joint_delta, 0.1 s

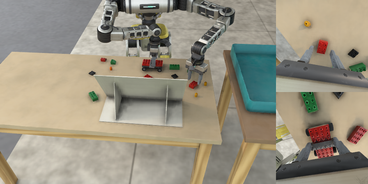R joints 81 10 -97 116 -102 86 26, 281 25 55, 0 0 -100, 99 -17 0, 74. L joints 89 47 -104 92 -91 75 2, 477 241 46, 0 -1 -100, -69 -73 1, 56. Torso joints 302. Base. Camera 1615 -70 948, -76 -1 -65, 1 100 -3

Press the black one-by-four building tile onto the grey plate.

R509500512505513509502500 L499500500500500499500500 B500500500
